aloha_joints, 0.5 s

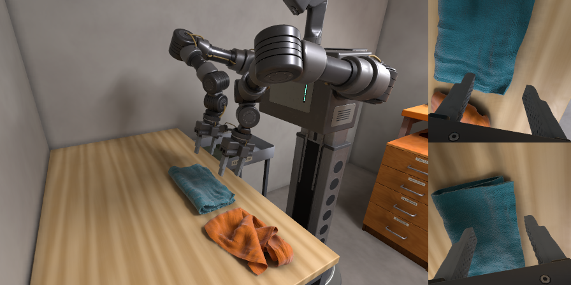R joints 108 14 -123 133 -62 -20 112, 430 -143 899, 27 2 -96, -96 -1 -27, 60. L joints 105 2 -116 124 -66 -16 -61, 430 55 898, 28 -4 -96, -96 -1 -28, 60. Torso joints 718. Base. Camera 828 667 1320, -44 -81 -39, -88 48 0
[1.837, 0.038, -2.027, 2.165, -1.158, -0.280, -1.065, 0.54, 1.892, 0.248, -2.153, 2.314, -1.079, -0.348, 1.951, 0.54, 0.718, 0.000, 0.000, 0.000]

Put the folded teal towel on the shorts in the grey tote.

[1.839, 0.038, -2.001, 2.019, -1.146, -0.112, -1.197, 0.59, 1.895, 0.234, -2.118, 2.175, -1.066, -0.176, 1.848, 0.59, 0.718, 0.000, 0.000, -0.001]
